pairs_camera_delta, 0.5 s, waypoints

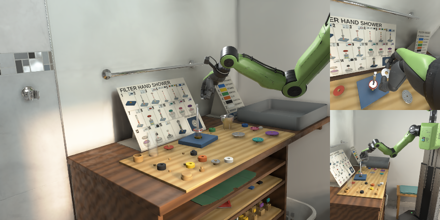R 166 -45 1266, -29 94 16, -11 -20 97, 16, tips 17 24 106, 18 66 108, 6 44 67, -10 41 60. Base. Camera 427, -6 -98 -21

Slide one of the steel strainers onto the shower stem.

position x=-31 y=+16 z=-1 rotation rx=-0.4 ry=-5.9 rz=-1.4 grip=-2 thumb thumb_x=+0 thumb_y=+1 thumb_z=-1 index index_x=+0 index_y=-2 index_z=-1 middle middle_x=+0 middle_y=+0 middle_z=+0 ring ring_x=+0 ring_y=+0 ring_z=+0 | base forward=+0 left=+0 turn_left=+0.0
